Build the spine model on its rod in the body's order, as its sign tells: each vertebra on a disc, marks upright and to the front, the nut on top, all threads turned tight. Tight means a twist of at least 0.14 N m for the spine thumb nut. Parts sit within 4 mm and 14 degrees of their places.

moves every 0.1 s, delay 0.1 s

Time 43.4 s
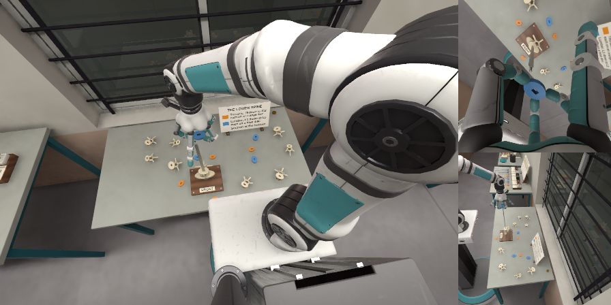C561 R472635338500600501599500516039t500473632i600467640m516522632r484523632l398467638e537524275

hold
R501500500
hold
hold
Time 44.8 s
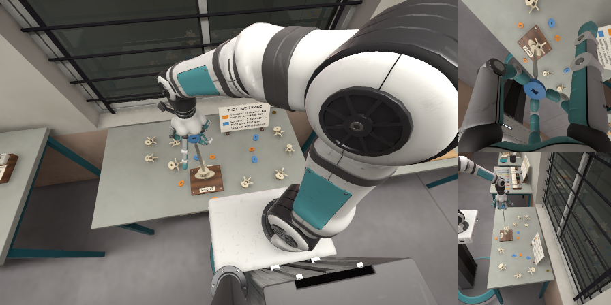C561 R470641339500600500599500512039t500473632i600467640m516522632r484523632l398467638e532525279

R502508499
R502504499t500502499m497499498r502498498
hold
R501499500
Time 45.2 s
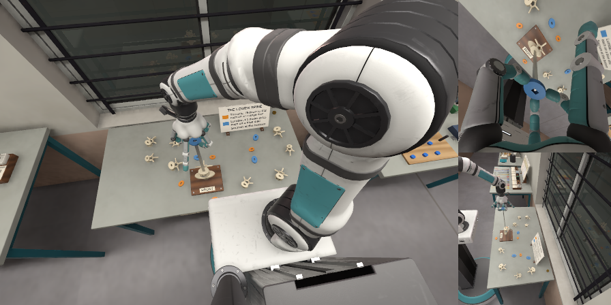C561 R470644339500600500599500512039t500473632i600467640m516523632r484522632l398467638e531525281

hold
R501500500
R501506500
R501513499
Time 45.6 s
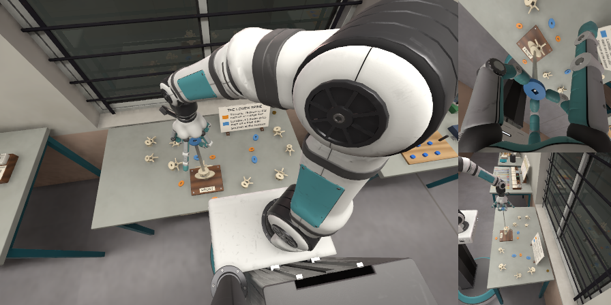C561 R470645340500600500599500512039t500473632i600467640m515523632r484523632l398467638e530525281

R501516499501500498500m499498499
R501516500501500494500
R501514499501500489500
R500512499502500486500
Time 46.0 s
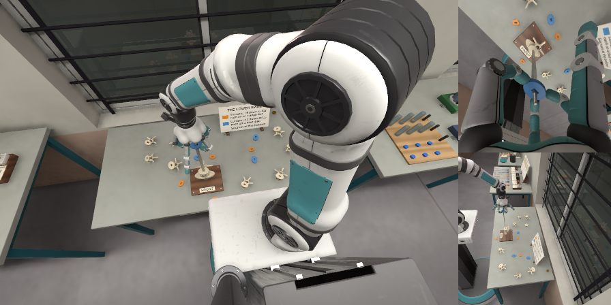C561 R470653339509600501599491512039t500473632i600467640m516523632r484522632l398467638e524527286

R500511500502500484500
R500512500502500483500
R500513499502500482500
R500514499502500482500
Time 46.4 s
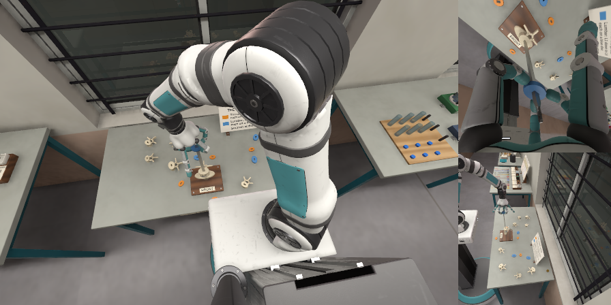C561 R470658340534594504593465511040t500474632i600467640m516523632r484523632l398467638e512533292

R500514499503500482500
R500516499502500484500m498497499r501497499
R499528499501500489500
R499540499501500495500
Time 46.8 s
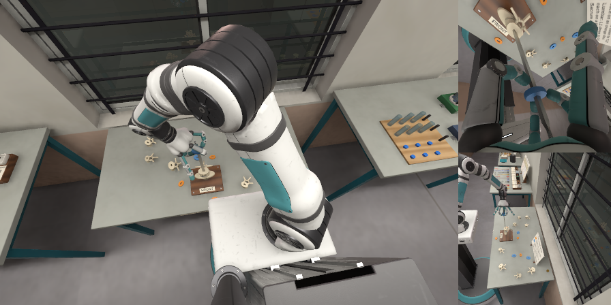C561 R471667340555583506583445510040t500475631i600467640m517524633r483523632l398467638e497542298

R500546499
R500548499
R500549499
R500548499
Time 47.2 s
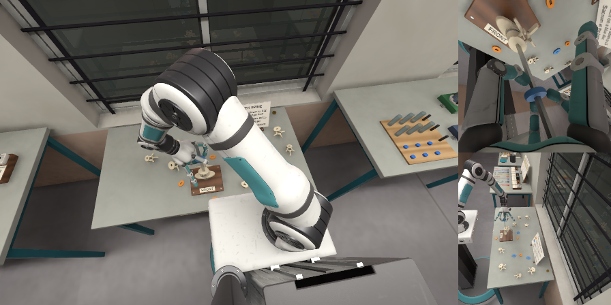C561 R471688340556582506582443509040t500475631i600467640m517524633r483523632l398467638e487553304

R500544499
R499538499
R499528499
R499519499
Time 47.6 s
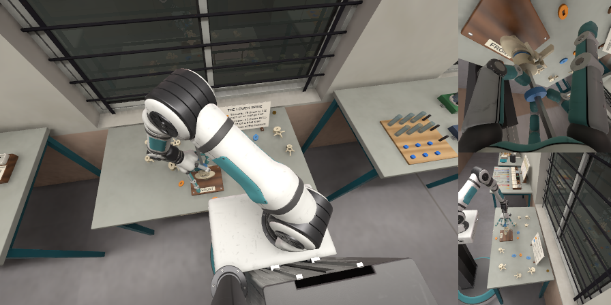C561 R471704339557582506582443509039t500475631i600467640m517524633r483523632l398467638e479564309

R500510499
hold
Rt500499501
hold
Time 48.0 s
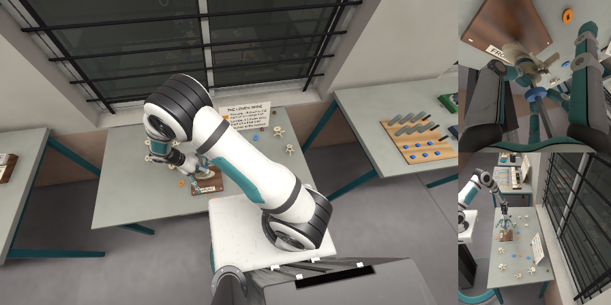C561 R471707340556583506582444509038t500477629i600467640m517524633r483523632l398467638e479566309

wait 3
R499499500t500498502i504499497m498497498r502498499
Rt500495503m500499500r500501501l496498497
R498500499t500490506i510497492m502503502r498504503
R497499499t500490505m503504502r497505503l491497492
R492494498t500489505m503504502l492497493
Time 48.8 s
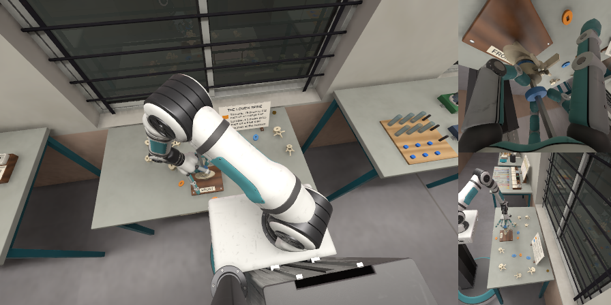C561 R470707340556583507582444509046t500473632i606466636m519526635r481526635l395466636e478566309

R483489497t500490504l493498493
R467490496t500496501i504499497m500501500l494498494
R454496495499498501500t500501500i504499496l496499496
R450501497499488503500i504499496l498499498
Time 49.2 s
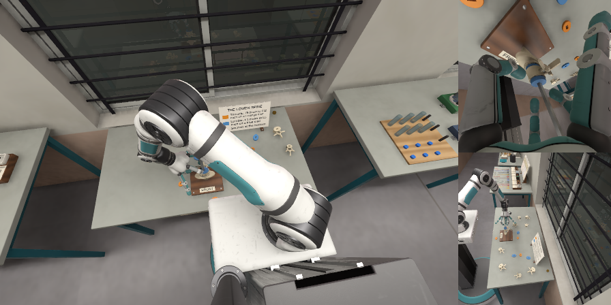C561 R456704338555583507582444511054t500465635i610465632m520528636r480528636l390464632e475569306

R453502501498477506500t500501501i503499497
R464503505497469509500l497499498
R475504509496465510500l496499496
R481505513495463509500l497499497
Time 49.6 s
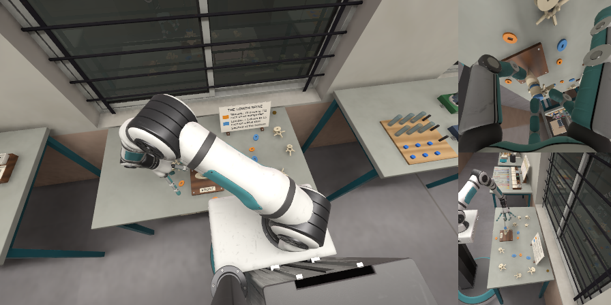C561 R439706341539589524575454548054t500465636i613464629m520528636r480528636l389464631e472569301

R481507517494463508500
R479510520493463507500
R478512523492464506500
R481511521492465504500
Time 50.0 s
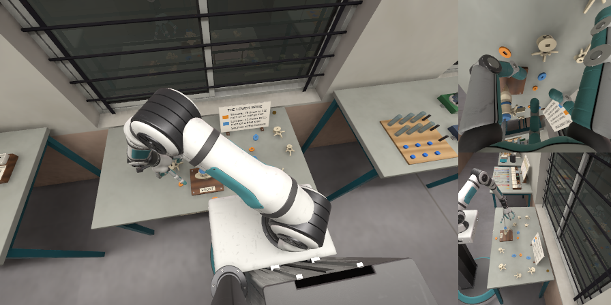C561 R429711350515595529541468586054t500466636i613464629m520528636r480528636l387463629e474569305

R486509519493467503500
R491508514493470502500
R495506510492472501500
R497505508492473500500
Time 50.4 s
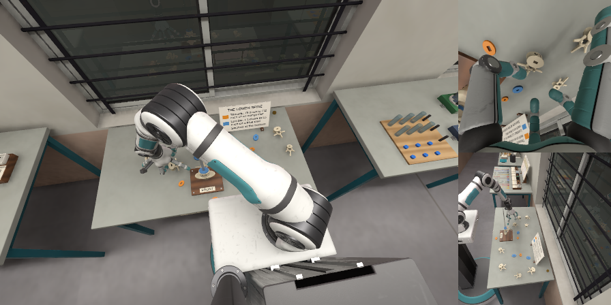C561 R423715356500598520498480598054t500466636i613464629m520528636r480528636l387463629e476572311

R499505506492473499500
R500505504492473499500
R501506503492473498500
R502510503492471496500
